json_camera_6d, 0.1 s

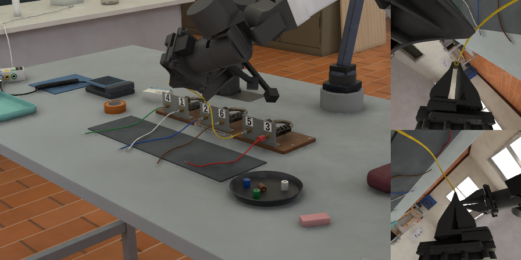R 24 -65 1255, -59 58 -57, 51 -28 -81, 0. L -36 -91 1221, -73 15 66, -20 89 -42, 11. Camera 1293, -4 -94 -33
{"right": {"position": [0.024, -0.065, 1.255], "rotation": [0.628, 0.768, 0.126, 0.508, -0.281, -0.814], "gripper": 0.000}, "left": {"position": [-0.036, -0.091, 1.221], "rotation": [0.652, 0.438, 0.619, -0.195, 0.886, -0.421], "gripper": 0.011}}

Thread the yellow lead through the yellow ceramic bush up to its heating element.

{"right": {"position": [0.024, -0.065, 1.255], "rotation": [0.628, 0.768, 0.126, 0.508, -0.281, -0.814], "gripper": 0.000}, "left": {"position": [-0.035, -0.090, 1.222], "rotation": [0.656, 0.434, 0.618, -0.193, 0.887, -0.419], "gripper": 0.007}}
